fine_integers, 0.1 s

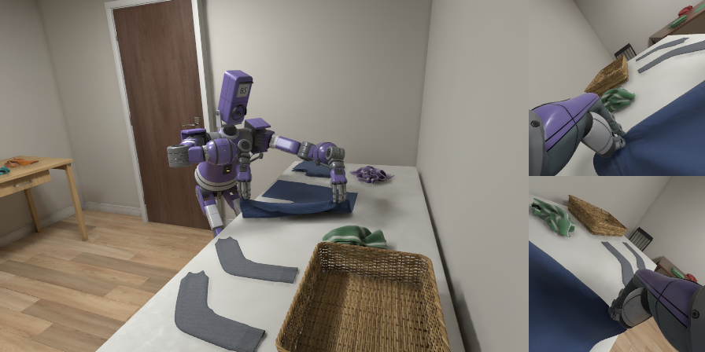R 513 -109 887, 4 -3 -100, 86 -51 5, 0, tips 14 44 123, 21 48 125, 5 50 127, -12 47 122. L 748 199 867, 17 -11 -98, -82 53 -21, 0, tips 16 -36 124, 22 -49 125, 3 -47 125, -12 -47 122. Base. Camera 1723 -688 1393, -84 46 -30, 50 87 -5
51322,-10927,88683,26856,15375,380,0,1446,4427,12261,2147,4847,12508,492,4977,12659,-1234,4672,12185,74815,19875,86704,-14553,26582,-2815,0,1551,-3580,12374,2160,-4879,12517,261,-4670,12497,-1235,-4712,12189,0,0,0

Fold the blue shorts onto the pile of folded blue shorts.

51286,-10962,88738,26866,15374,370,0,2042,7729,10304,1810,2470,11213,495,3538,11805,-1238,4772,12191,74820,19876,86722,-14552,26586,-2795,0,2039,-7441,10318,1758,-2440,11233,503,-3588,11825,-1240,-4818,12198,-6,7,2
